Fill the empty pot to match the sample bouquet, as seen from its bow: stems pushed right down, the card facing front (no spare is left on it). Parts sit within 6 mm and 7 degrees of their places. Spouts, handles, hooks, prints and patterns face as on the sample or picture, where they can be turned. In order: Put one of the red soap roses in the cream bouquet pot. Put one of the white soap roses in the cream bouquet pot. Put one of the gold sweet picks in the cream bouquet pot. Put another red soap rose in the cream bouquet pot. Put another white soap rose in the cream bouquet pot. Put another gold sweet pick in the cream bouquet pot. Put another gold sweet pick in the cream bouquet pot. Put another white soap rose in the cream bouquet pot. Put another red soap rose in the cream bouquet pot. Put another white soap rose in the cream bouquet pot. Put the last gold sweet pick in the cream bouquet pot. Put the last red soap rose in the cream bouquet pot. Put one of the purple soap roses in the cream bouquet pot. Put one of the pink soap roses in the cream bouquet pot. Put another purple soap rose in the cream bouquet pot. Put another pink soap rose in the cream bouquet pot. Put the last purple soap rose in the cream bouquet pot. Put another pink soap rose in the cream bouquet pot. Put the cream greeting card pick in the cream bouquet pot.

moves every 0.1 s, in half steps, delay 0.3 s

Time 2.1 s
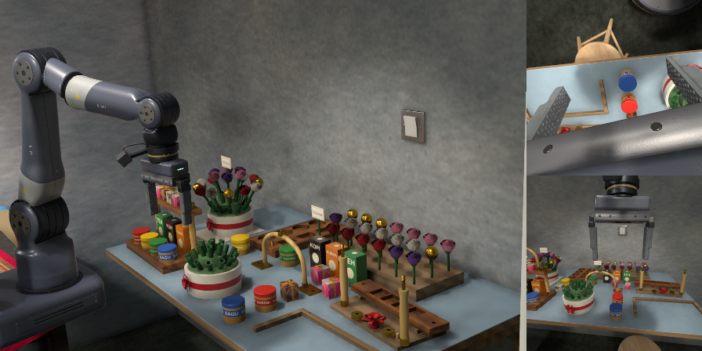C514 R443607601499600500431499572110e373528641

R499468502e501460498
R499484502e503470499
hold
R500500500
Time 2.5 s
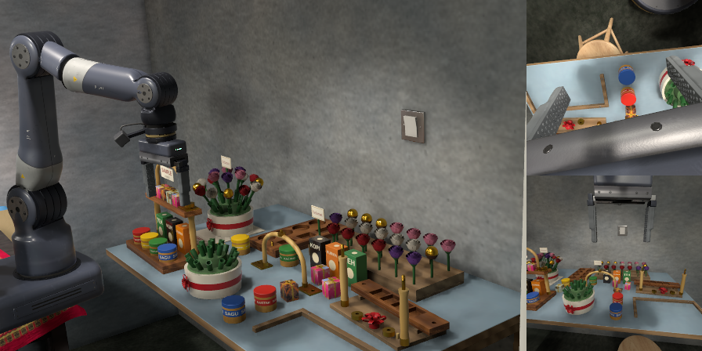C514 R443597600499600500431499572110e373519642

hold
hold
hold
B505495496
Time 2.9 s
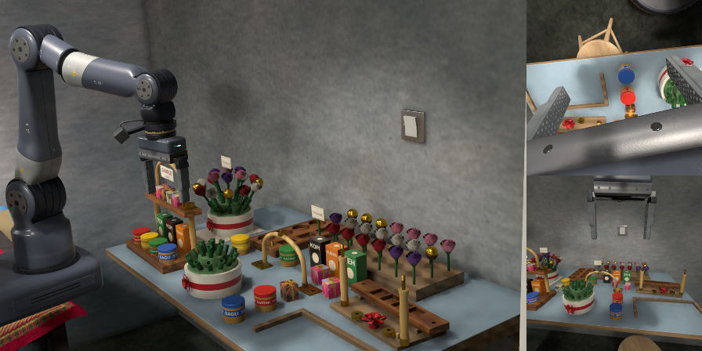C514 R443596601499600500431499572110e373515641

B515486488
B526476479
B534468473
B537464470
B537465471
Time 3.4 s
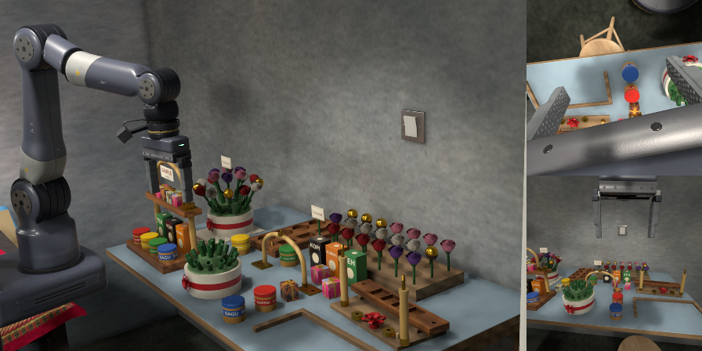C514 R447595598500600500433500574110e377515641

B530472476
B521481483
B509492492
hold
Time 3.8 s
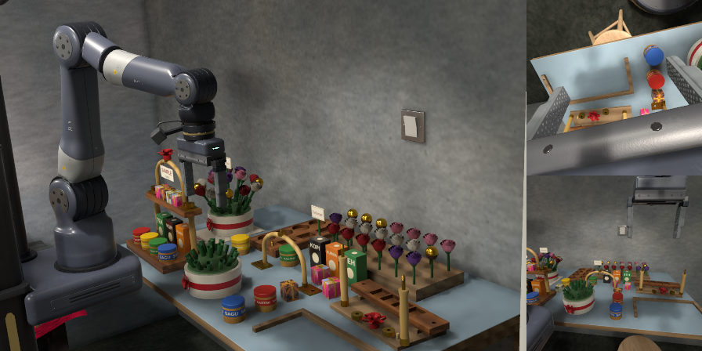C514 R466596589499600500440499580110e398515638

hold
hold
hold
hold
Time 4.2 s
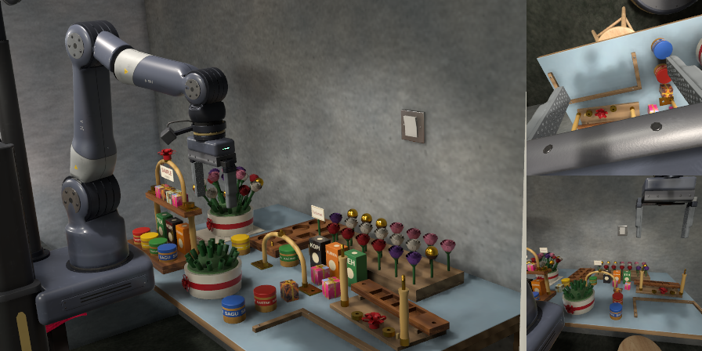C514 R469595587499600500441499581110e405515636

hold
R506500513
R514502529502498501500
R525504555504496500500
